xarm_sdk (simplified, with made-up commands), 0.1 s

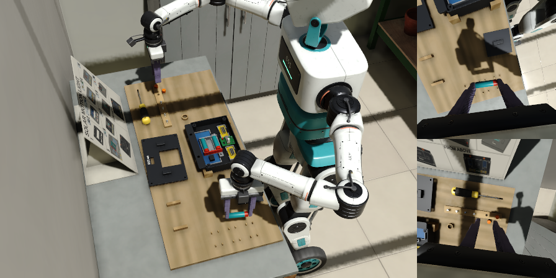R 567 -294 986, 1 0 -100, 8 -100 0, 37. L 395 363 952, 1 0 -100, -100 9 -1, 64. Base. Camera 665 1165 2312, -13 -63 -76, -98 20 0
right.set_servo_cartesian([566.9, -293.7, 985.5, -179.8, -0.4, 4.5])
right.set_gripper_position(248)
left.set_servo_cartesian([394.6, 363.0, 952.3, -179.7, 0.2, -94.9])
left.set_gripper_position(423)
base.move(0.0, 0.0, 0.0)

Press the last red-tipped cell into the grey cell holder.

right.set_servo_cartesian([567.1, -293.9, 984.9, -179.8, -0.3, 4.5])
left.set_servo_cartesian([397.2, 311.3, 963.3, -180.1, -0.1, -107.4])
left.set_gripper_position(357)
base.move(0.2, -0.1, 0.0)
